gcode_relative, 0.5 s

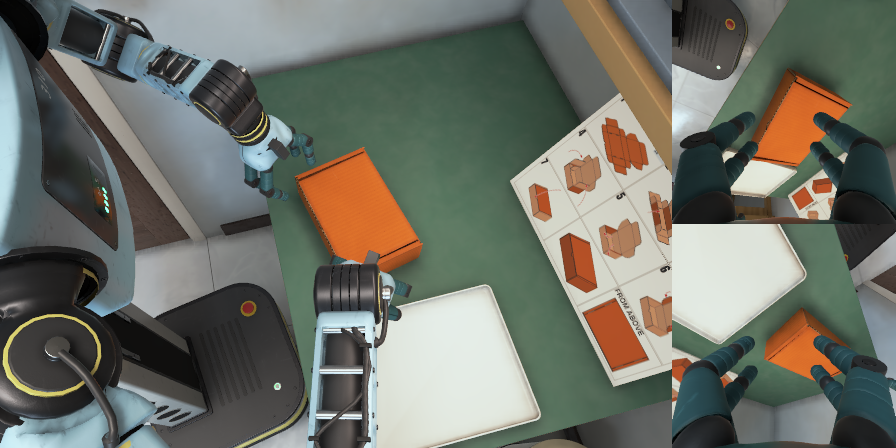R 379 -171 178, 25 27 -93, -68 73 3, 61, tips 19 -38 131, 19 39 131, -19 39 131, -19 -39 131. L 344 72 172, 26 -9 -96, 86 48 19, 60, tips 19 38 131, 19 -38 131, -19 -37 131, -19 38 131. Base. Camera 266 -381 901, 14 41 -90, 91 -40 -4

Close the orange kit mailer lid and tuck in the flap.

M2
